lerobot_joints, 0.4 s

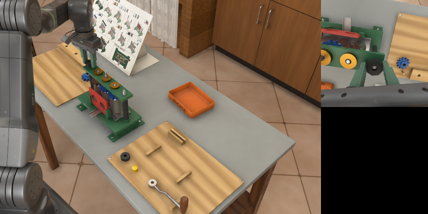R joints -38 45 62 0 73 -150, 575 317 199, 0 0 -100, -13 99 0, 34. Torso joints 443. Base. Camera -76 -620 994, 55 48 -68, 66 -75 1
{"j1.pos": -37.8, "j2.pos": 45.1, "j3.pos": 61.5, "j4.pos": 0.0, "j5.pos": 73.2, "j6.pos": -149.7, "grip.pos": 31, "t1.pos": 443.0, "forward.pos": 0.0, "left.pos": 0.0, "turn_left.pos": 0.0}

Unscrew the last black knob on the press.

{"j1.pos": -37.8, "j2.pos": 45.2, "j3.pos": 61.4, "j4.pos": 0.1, "j5.pos": 73.4, "j6.pos": -166.9, "grip.pos": 40, "t1.pos": 443.0, "forward.pos": -0.1, "left.pos": 0.0, "turn_left.pos": 0.0}
